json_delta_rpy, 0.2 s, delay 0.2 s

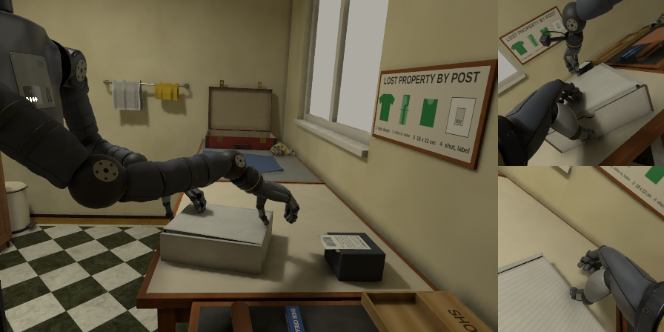R 686 79 99, 18 18 -97, 95 21 21, 45, tips 15 17 124, 21 77 125, 4 77 125, -13 78 122, -28 79 110. L 428 135 79, 39 -27 -88, -87 20 -45, 78, tips 15 -1 125, 21 -94 126, 5 -93 125, -12 -94 121, -27 -93 108. Base. Camera 556 -754 442, 5 97 -23, 100 -4 5

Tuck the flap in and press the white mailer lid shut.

{"right": {"grip": 0.59}, "left": {"position": {"x": -0.9, "y": 0.4, "z": -4.1}, "grip": 0.80}}
